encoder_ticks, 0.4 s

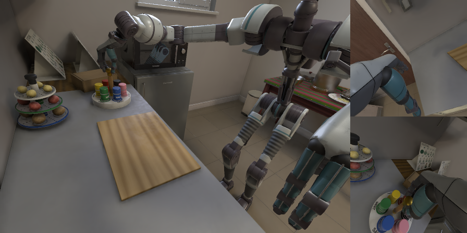R joints 80 69 -48 98 42 -96 83, 727 -600 1007, 1 1 -100, 44 -90 -1, 28, tips 22 31 153, 30 80 155, 5 80 155. L joints 82 60 -42 115 56 -86 42, 721 318 1079, 0 0 -100, -100 0 0, 119, tips 22 14 152, 30 -130 154, 6 -130 154. Torso joints 455. Base. Camera 1030 312 1311, -56 -63 -53, -78 61 10
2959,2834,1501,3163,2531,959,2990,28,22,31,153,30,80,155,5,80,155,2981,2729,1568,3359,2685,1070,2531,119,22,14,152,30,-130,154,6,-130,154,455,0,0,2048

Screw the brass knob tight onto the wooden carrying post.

2994,2757,1497,3098,2484,770,3178,30,22,30,153,30,81,155,5,81,155,2981,2730,1570,3360,2686,1070,2531,119,22,14,152,30,-130,154,6,-130,154,455,0,0,2048
